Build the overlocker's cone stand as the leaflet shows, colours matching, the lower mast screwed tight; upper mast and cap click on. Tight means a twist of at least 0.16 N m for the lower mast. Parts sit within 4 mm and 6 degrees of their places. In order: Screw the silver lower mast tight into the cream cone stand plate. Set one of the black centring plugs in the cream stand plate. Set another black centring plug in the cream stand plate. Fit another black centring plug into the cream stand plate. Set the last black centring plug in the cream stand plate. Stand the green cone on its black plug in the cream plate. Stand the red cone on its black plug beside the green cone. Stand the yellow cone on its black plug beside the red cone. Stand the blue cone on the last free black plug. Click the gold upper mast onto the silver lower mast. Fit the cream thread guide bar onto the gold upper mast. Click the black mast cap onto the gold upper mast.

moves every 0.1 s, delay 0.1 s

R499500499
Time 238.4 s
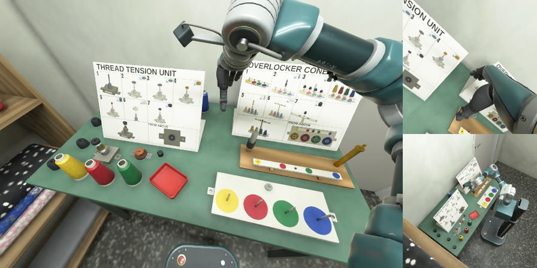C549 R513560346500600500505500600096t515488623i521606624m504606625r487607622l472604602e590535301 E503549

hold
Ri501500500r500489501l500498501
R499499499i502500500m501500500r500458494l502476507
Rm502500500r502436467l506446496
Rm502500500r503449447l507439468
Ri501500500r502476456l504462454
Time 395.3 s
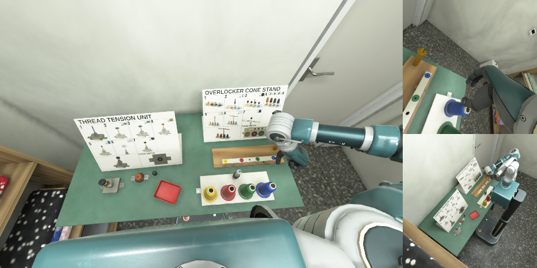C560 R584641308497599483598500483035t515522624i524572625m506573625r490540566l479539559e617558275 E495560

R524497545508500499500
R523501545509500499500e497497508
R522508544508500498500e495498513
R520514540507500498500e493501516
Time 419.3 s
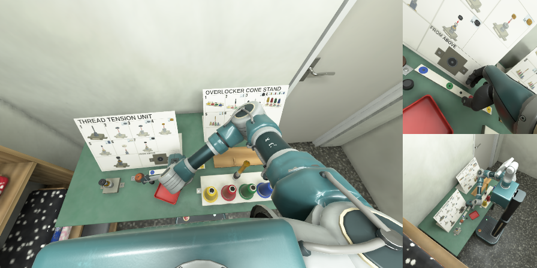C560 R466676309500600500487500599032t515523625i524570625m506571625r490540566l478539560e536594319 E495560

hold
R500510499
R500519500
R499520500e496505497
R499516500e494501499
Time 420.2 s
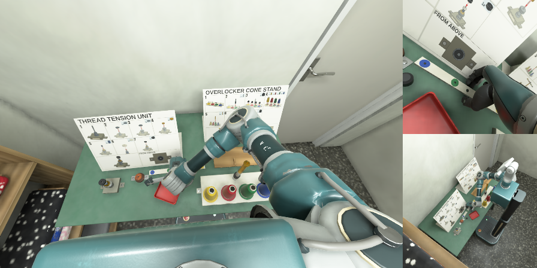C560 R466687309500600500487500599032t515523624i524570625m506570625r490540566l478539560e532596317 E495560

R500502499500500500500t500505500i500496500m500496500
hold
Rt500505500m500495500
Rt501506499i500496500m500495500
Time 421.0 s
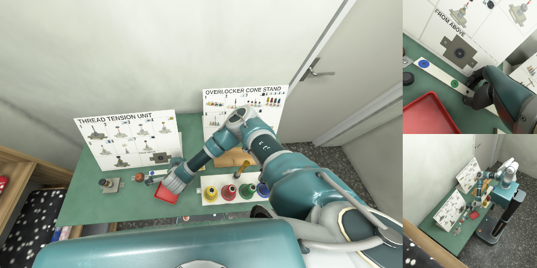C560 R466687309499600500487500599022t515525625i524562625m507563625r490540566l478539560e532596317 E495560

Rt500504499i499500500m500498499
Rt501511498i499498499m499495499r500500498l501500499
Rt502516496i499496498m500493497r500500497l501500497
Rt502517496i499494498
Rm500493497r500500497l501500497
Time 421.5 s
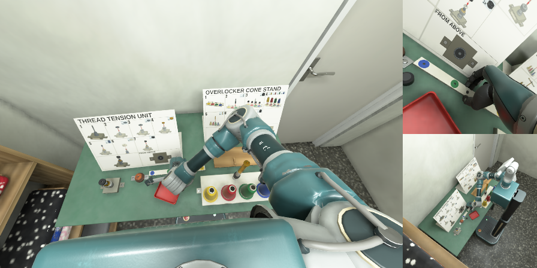C560 R466687309499600500487500599019t515527624i523562625m507561625r490540563l479539557e532596317 E495560

Rr500500497l501500497
hold
Rr500500497l500500498
Rl500500498
R500500500
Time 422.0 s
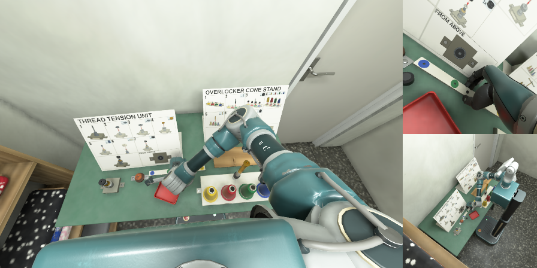C560 R466687309499600500487500599019t515527624i523562625m507561625r490540559l479539554e532596317 E495560

R500496500r500501498l500501498
R500490500
R500484499
R499481499t501511497i500495499m499494498r499501499l500501499
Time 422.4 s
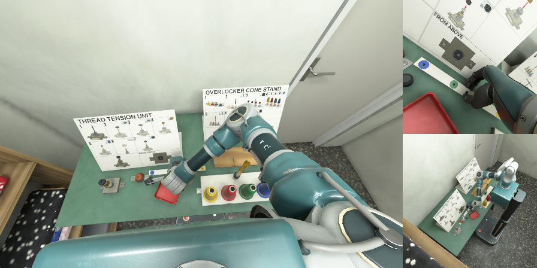C560 R466683309499600500487500599012t515533624i523560624m507559624r491541558l479540552e533594318 E495560

R499478499
R499482499l500501499
R499491499t501513496i499495499r500501499
hold
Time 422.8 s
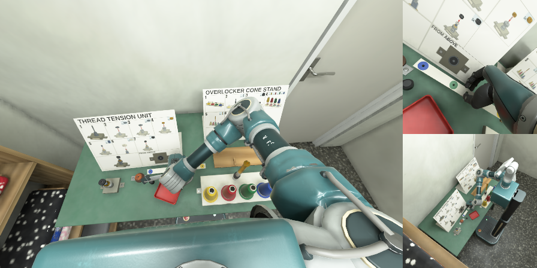C560 R466676309499600500487500599012t515532624i523559625m506558624r490542557l478541551e534590320 E495560

hold
hold
B500492500
B500479500
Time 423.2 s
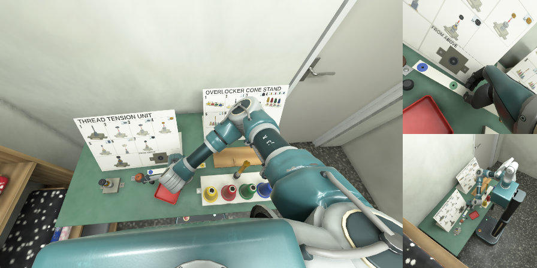C560 R467676309500600500487500599011t515532624i523559625m506559624r490542556l478541551e535590320 E495560

B500466500
R505499500 B500461500
B500463499
B500473499
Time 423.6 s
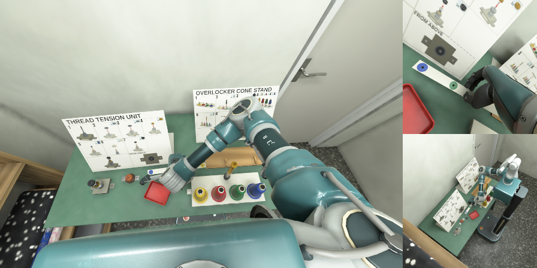C560 R466676309499600500487500599011t514532624i523559625m506559624r490542556l478541551e533590320 E495560

B500487500
hold
hold
hold
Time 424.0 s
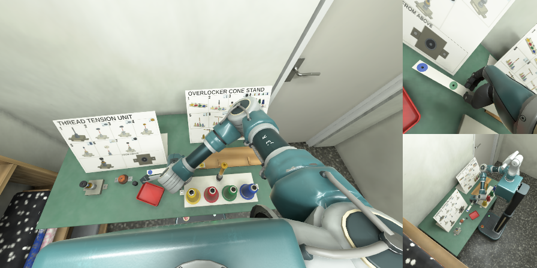C560 R465676309500600500487500599011t514532624i523559625m506559624r490542556l478541551e533590320 E495560

hold
hold
hold
hold
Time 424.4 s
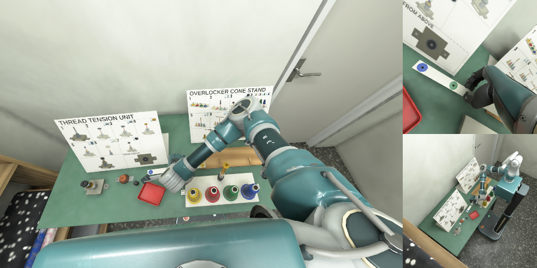C560 R466676309499600500487500599011t514532624i523559625m506559624r490542556l478541551e533590320 E495560

hold
R499504504496500499500
R499508510491501499500
R499510513489501499500
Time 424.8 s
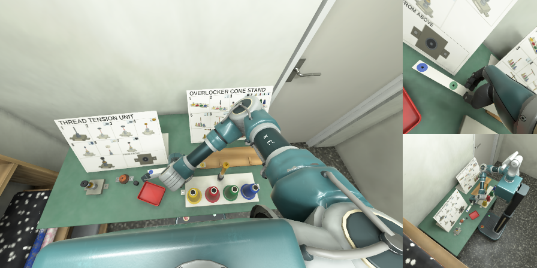C560 R466678311500600494488506599011t514532624i523559625m506559624r490542556l478541551e535589321 E495560

R500510511490500499500
R499509507493500499500
R499509503
R499509500
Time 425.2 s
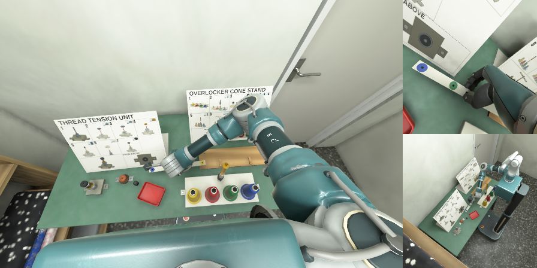C560 R466682314502599483488517598011t514532624i523559625m506559624r490542556l478541551e536589321 E495560

R500508498500500500500t501510498i500496499m500495499r500501500
R500505499t500503499i500499499m500498499
Rt500499500i500501500m500501500r500499500
Rt500499500i500502500m500502500r500499500
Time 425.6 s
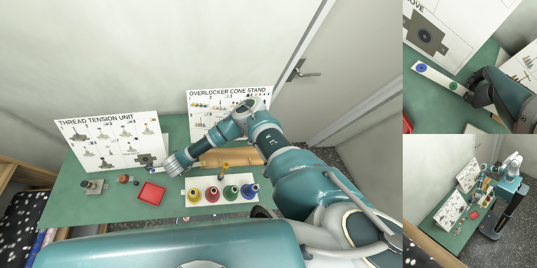C560 R466685314502599483488517598013t514531624i523559625m506559624r490543556l478541551e536590320 E495560

Rt500498500i500503501m500503500
Rt500497500i500503500m500503500
Rt500493500i500509500m500508500r500498502l501498502
Rt501492500i500510500m500510501r500499506l500498505
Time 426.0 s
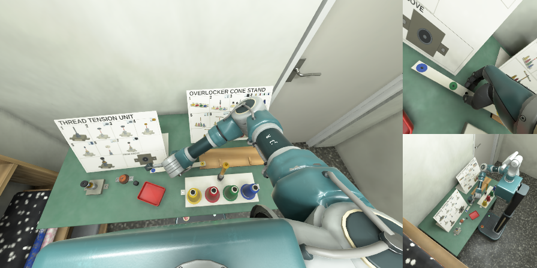C560 R466685314502599483488517598020t514528624i523563625m506563624r490541557l478541551e536590320 E495560

Ri500509500r500499506l500499504
Rm500505500l500499503
Rm500502500r500500502l500501503
Rr500500502
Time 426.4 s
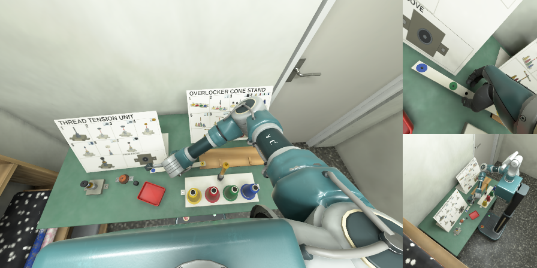C560 R466685314502599483488517598035t515522624i523572625m506572625r490540563l478539556e536590320 E495560

Rr500500502l500500503
Rr500500502
Rr500500502
Rl501500501
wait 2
R499500497504500500500
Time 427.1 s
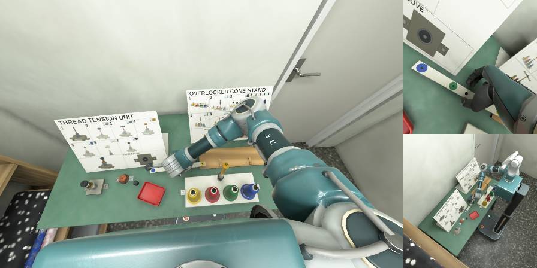C560 R466685314502599483488517598035t515522624i523572625m506572625r490540566l479539560e536590320 E495560

R500501495508499499500
R500502494510499499500
R500502495510499499500
R500503496508499500500
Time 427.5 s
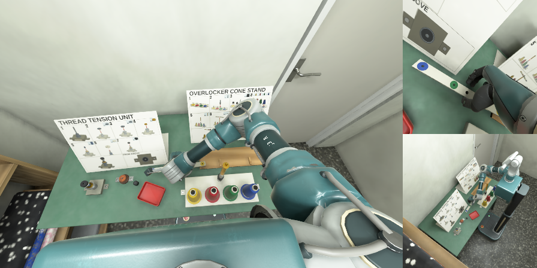C560 R466685313502600494487506599035t515522624i523572625m506572625r490540566l479539560e533593319 E495560

R500504497505499500500
hold
hold
hold
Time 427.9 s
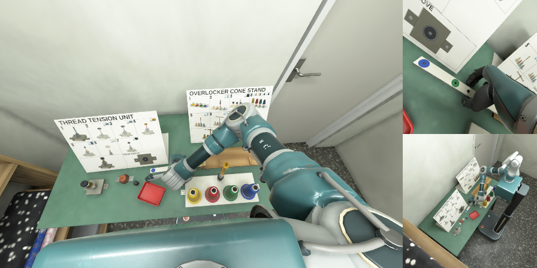C560 R466686313503600500486500599035t515522624i523572625m506572625r490540566l479539560e532594318 E495560

Rt500504500i500496500m500495500
hold
Rt500504500m500495500
Rt500504500i500496500m500495500
Rm500495500
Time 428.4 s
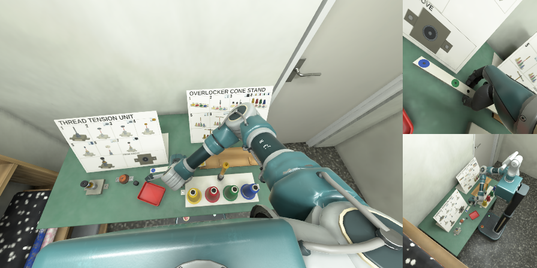C560 R466686313503600500486500599027t515526624i523568625m506567625r490540566l479539560e532594318 E495560

Rt500503500i500496500m500495500
Rt500499500i500496500m501500500
hold
Ri500496500
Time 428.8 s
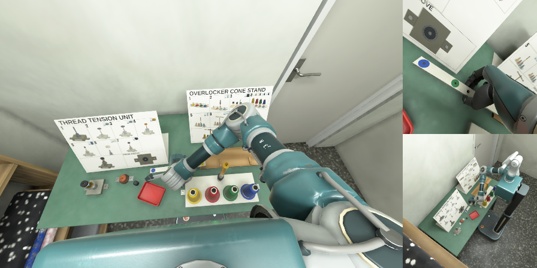C560 R466686313503600500486500599023t515526624i523564625m506564626r490540566l479539560e532594318 E495560

Rt500504499i500501500m500497499
Rt501509498i500499499m499495498r500500498l500500498
Rt501514497i500497499m499493498r500500497
Rt501512497m499494498l501500497
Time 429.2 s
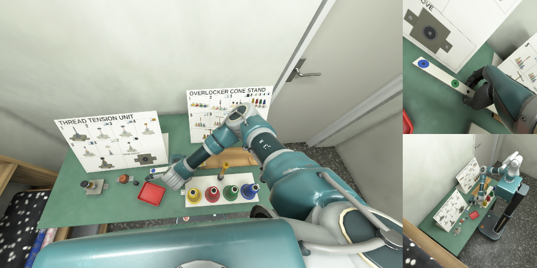C560 R466686313503600500486500599020t515528624i524564625m506563625r490540564l479539558e532594318 E495560

Rt500510498i499495499r500500497
Rr500500497l501500498
Rl500500498
Rr500500497l500500498
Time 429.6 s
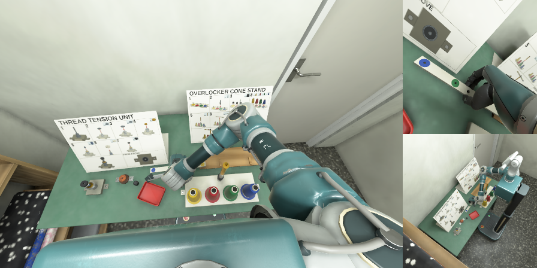C560 R466686313503600500486500599020t515528624i523563625m506563625r490540561l479540555e532594318 E495560

R500497499
R500493499r500501497l500501498
R499488499
R499484499
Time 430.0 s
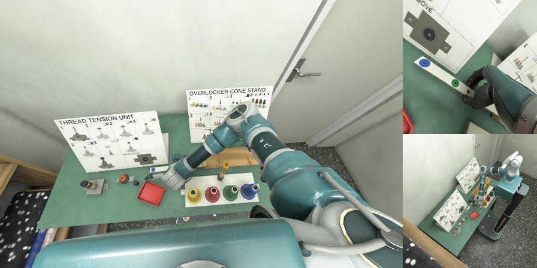C560 R467684312502600500486500599020t515528624i523563625m506563625r491541558l479540553e533593319 E495560

R499480499r499501498l500501498
R500479499
R500483499
Rr500502499
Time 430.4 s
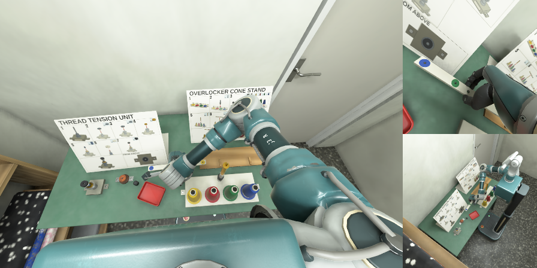C560 R467675312502600500486500599020t515528624i523563625m506563625r490541556l478541551e534588321 E495560

hold
hold
R499485499
R499469499
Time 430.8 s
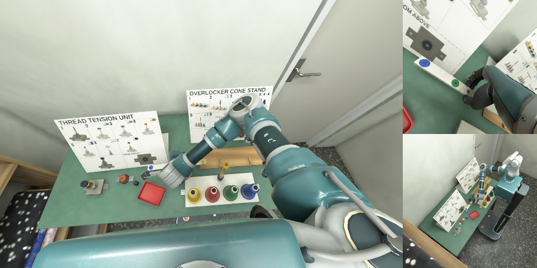C560 R467673312502600500486500599020t515528624i523563625m506563625r490543556l478541551e534587322 E495560

R500460500501503500500
R501460499500507500500
R502464498500514499500
R503470498500520499500
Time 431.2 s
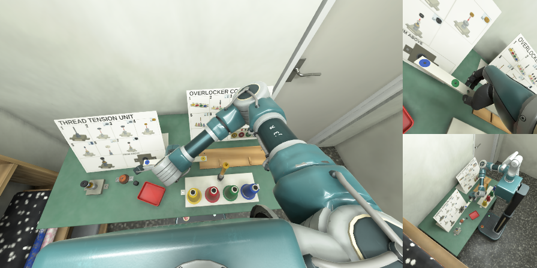C560 R467656312502600500497500600020t515528624i523563625m506563625r490543556l478541551e535580325 E495560

R504475497500523500500
R505477497500524500500e490494501
R506479497500524500500e485483504
R506480498500524500500e484479504
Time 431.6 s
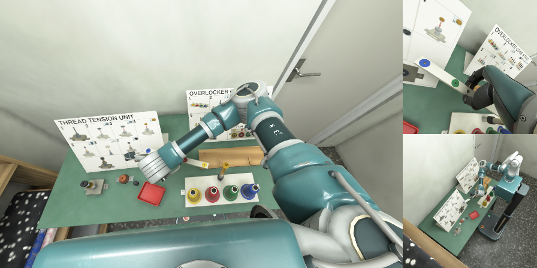C560 R470646311502600499532500595020t515528624i523563625m506563625r490543556l478541551e531577325 E495560

R507482497500524499500e487480504
R508483496500524499500e488480503
R509484496500524500500e491478503
R510484497500524500500e493475503
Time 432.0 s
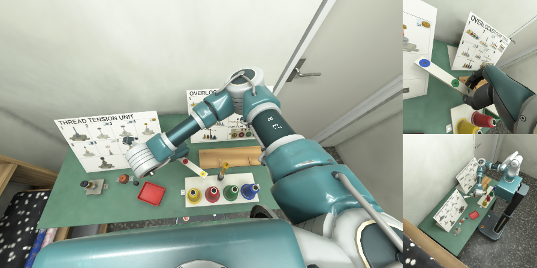C560 R474639310501600499563500577020t515528624i523563625m506563625r490543556l478541551e526568327 E495560

R510485497500524500500e493475502
R510486496500524500500e496475502
R511487496500524499500e499475502
R512487496500524499500e500471502
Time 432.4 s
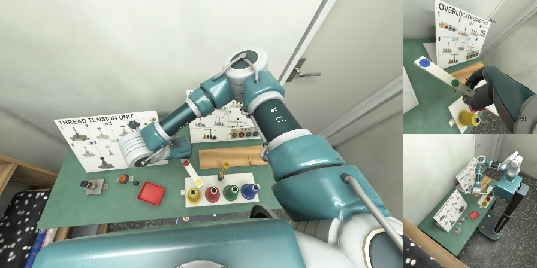C560 R479632309501600499587500550020t515528624i523563625m506563625r490543556l478541551e525557328 E495560

R512488495500524500500
R512488495500524500500
R513489496500524500500
R513490495500524500500t499510497m500495498
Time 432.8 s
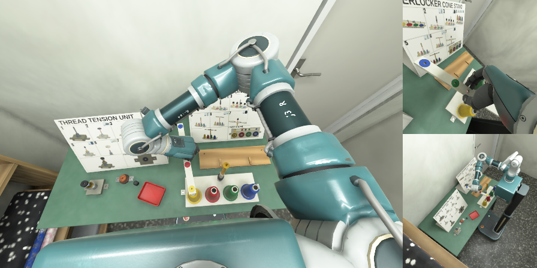C560 R484627307500600499599500516020t515528624i523563625m506563625r490543556l478541551e529553329 E495560

R513491495500524500500
R513491494500524500500
R513491494500524499500e512471499
R514492494500524499500e513470499
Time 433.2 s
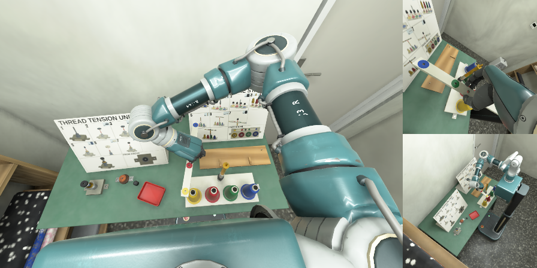C560 R490625305500600499598500480020t514528624i523563625m506563625r490543556l478541551e536550329 E495560

R513492495501524500500
R515492494500523500500
R516490495500523500500
R515493494500524500500
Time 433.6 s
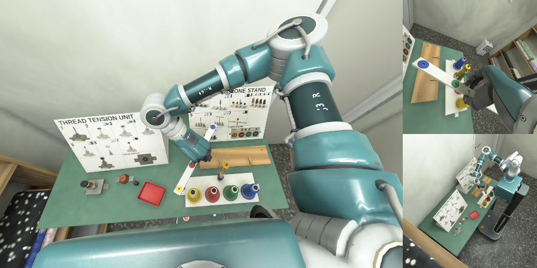C560 R497620303499600500585500447020t514528624i523563625m506563625r490543556l478541551e547544328 E495560

R515493494500524500500
R516493494500524500500
R517493493500524500500t501509498m500494498
R517493493500524500500
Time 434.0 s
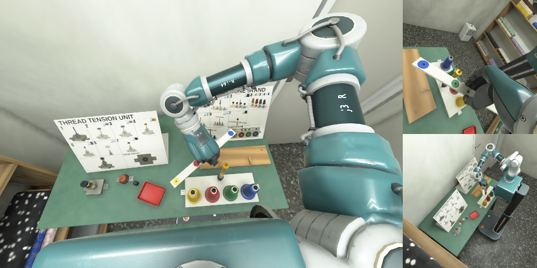C560 R504617301499600500560501420020t514528624i523563625m506563625r490543556l478541551e562543325 E495560

R518493493500523499500e539502487
R520494492500523499500
R521496492500524500500
R522499492500523500500
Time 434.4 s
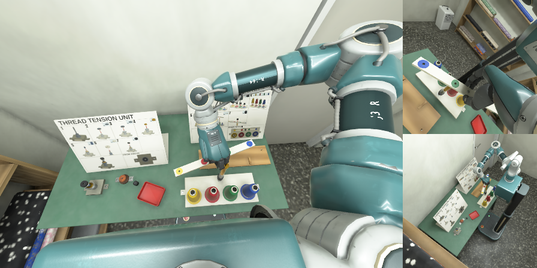C560 R513615298499600501528501404020t514528624i523563625m506563625r490543556l478541551e579544318 E495560

R520506492500518500500
R515513494500513499500
R507510496500507499500
R501504498
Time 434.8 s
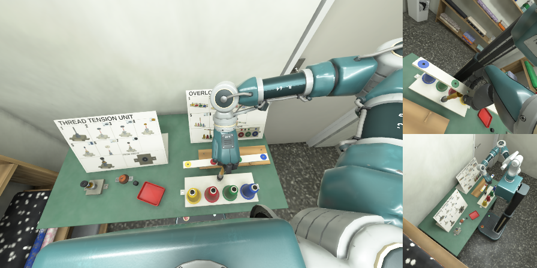C560 R519619297500600501508501400020t514528624i523563625m506563625r490543556l478541551e589546312 E495560

hold
hold
R500503498501501502500
R501507498501501503500
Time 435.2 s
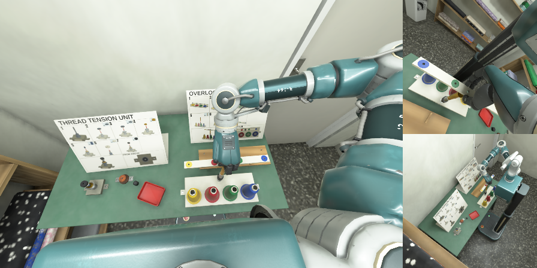C560 R520619296499600501507501400020t514528624i523563625m506563625r490543556l478541551e590547311 E495560

R501509498501501502500
R499509499t502510498i499495498
R498509499
R498509499
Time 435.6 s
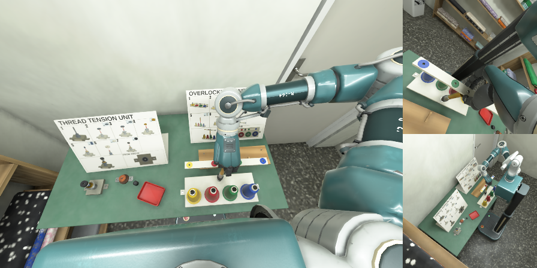C560 R520624296497600502506502400020t515528624i523563625m506562625r490543556l478541551e591549311 E495560

R499509499
R500509499
hold
hold
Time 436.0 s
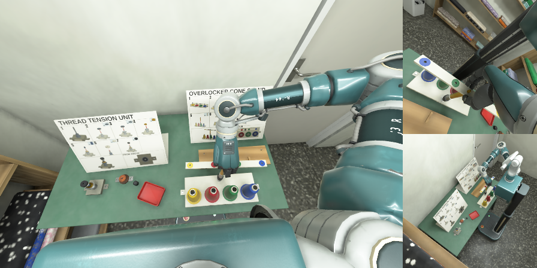C560 R520627296497600502506502400020t515528624i523563625m506562625r490543556l478541551e590551311 E495560

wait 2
R499500499t500508498i500497499m500496498
Rt500503500i500499500m500499500
Rt500499500i500501500m500501500
Rt500499500i500501500m500501500
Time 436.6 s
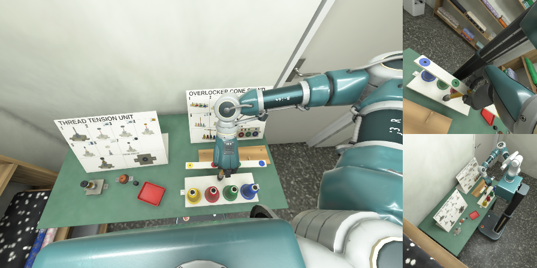C560 R520627296497600502506502400021t515527625i523563625m507563625r490543556l478541551e590551311 E495560

Rt500498500i500502500m500502500
Rt500498500i500502500m500502500
Rt500495500i500506500m500507500r500499501l500499501
Rt500494500i500508500m500509500r500499502l501498503
Rm500508500r500498506l500498505
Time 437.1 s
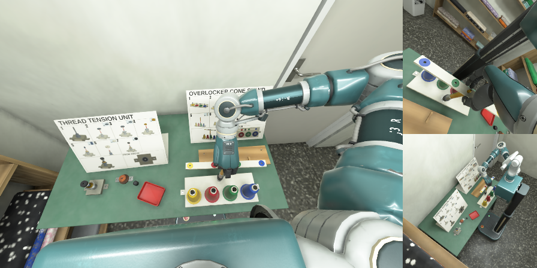C560 R520627297497600502506502400033t515522624i523570625m507570625r490542557l478540552e590551311 E495560

Rr500499504l500499503
Ri501502501r500499507l500500502
Rl501500502
hold
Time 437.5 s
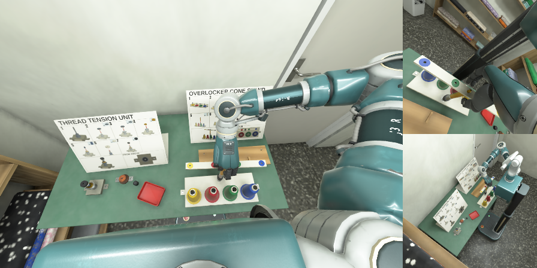C560 R520627296497600502506502400040t515520624i524574626m507574625r490541564l478539556e590551311 E495560

Rr500500502
Rl500500502
hold
Rl500500502
R499498499
R498487499
